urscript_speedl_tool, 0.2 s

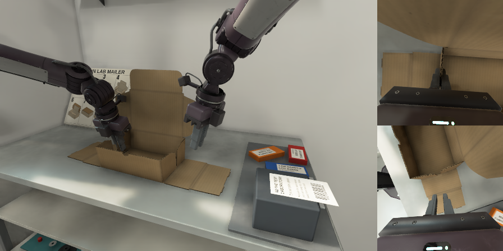R 23 231 518, -21 96 17, 58 -2 81, 14. L -236 313 670, 12 95 28, 91 0 -40, 2. Base. Camera 1123, 0 33 94, 100 0 0

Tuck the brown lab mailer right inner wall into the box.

speedl(in_tool([-0.124, 0.045, 0.014, -0.43, 0.02, 1.16]), a=5) # right
rq_move(255) # right
speedl(in_tool([0.000, 0.002, -0.001, 0.00, 0.00, 0.00]), a=5) # left
rq_move(255) # left
set_base([0.000, 0.000, 0.00])
